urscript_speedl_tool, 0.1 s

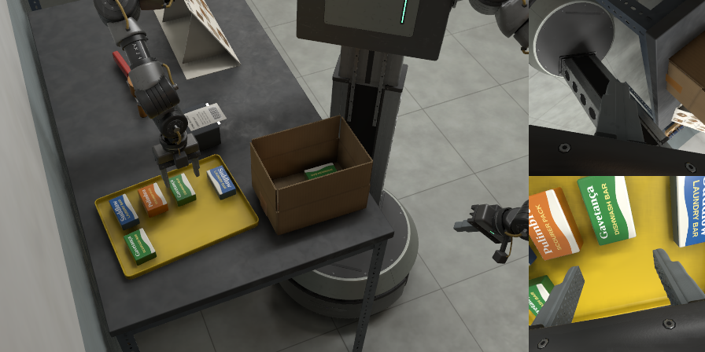R -244 1281 1074, 3 100 -5, 90 -1 43, 72. L 470 1315 925, -54 72 43, -75 -65 15, 0. Base. Camera 1397, -1 77 64, 100 2 0

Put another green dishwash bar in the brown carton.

speedl(in_tool([0.047, 0.000, 0.045, 0.00, 0.00, 0.00]), a=5) # right
rq_move(87) # right
speedl(in_tool([0.000, 0.000, 0.000, 0.00, 0.00, 0.00]), a=5) # left
rq_move(255) # left
set_base([0.000, 0.000, 0.00])
